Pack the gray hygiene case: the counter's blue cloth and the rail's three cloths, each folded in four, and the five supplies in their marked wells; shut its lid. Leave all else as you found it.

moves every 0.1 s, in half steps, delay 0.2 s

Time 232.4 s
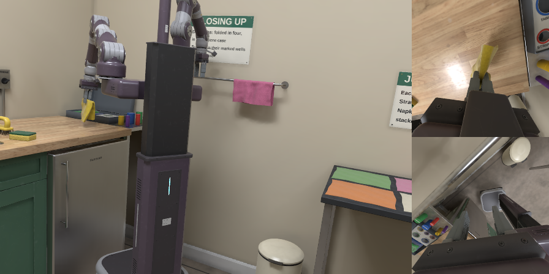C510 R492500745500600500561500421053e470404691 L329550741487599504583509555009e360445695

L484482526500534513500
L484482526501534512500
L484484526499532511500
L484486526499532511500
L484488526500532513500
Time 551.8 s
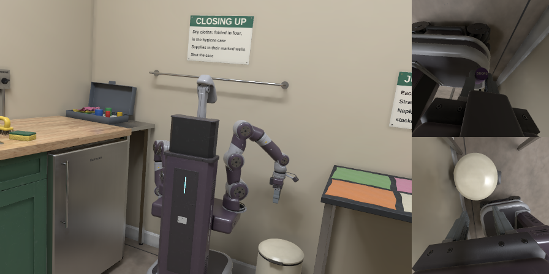C510 R612655678500600500469500405053e555560667 L469729734541588478546500589025e441609753

L469486511505500512500
L484494505
hold
hold
hold
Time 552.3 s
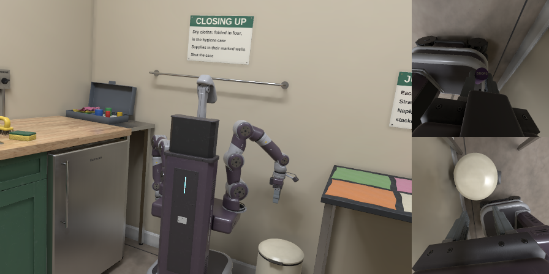C510 R612655678500600500469500405053e555560667 L461726736533593483546500589025e439603750

R500498500 L500496500
R500494500 L500492500
R500486500e498490499 L500486500e500488504
R501478498e500480500 L500480500e500482504
R500472500e502470501 L500474500e501474503
R500468500e502466501 L500466500e500468500
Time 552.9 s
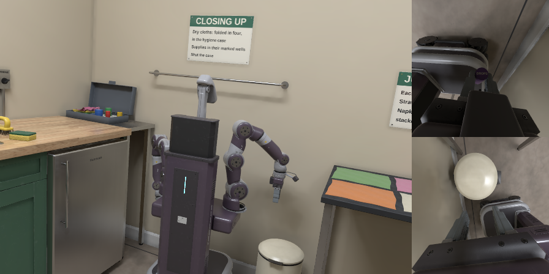C510 R612653678500600500469500405053e555558667 L461724736533593482546500589025e439601751

R500462500e502460501 L500460500e500460500
R501454498e500456500 L500454500e500456500
R501448498e498454499 L500448500e500450500
R500444500e494454499 L500444500e503444499
R500446500e494454499 L500444500e501446498
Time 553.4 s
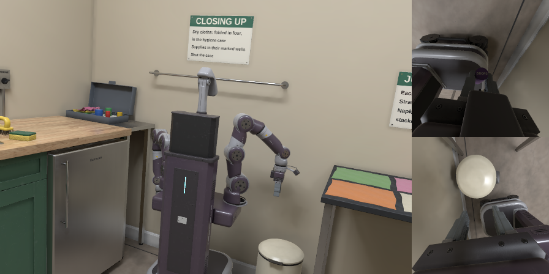C510 R612643678500600500469500405053e555547667 L461714736533593483546500589025e439590750

R500452500e498454499 L500452500e500452500
R501454498e500454500 L501454498e499456502
R500454500e500454500 L501454498e500456500
R500454500e500454500 L500454500e500454500
R500456500e502454501 L500454500e500456500
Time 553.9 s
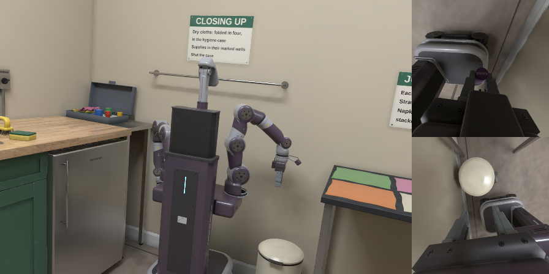C510 R612629678500600500469500405053e554535667 L461701736533593483546500589025e440577750

R501456498e502454501 L500454500e502454501
R501454498e500454500 L500452500e500454500
R500452500e498454499 L500452500e500454500
R500454500e500454500 L500456500e499456502
R500454500e500454500 L500454500e499456502
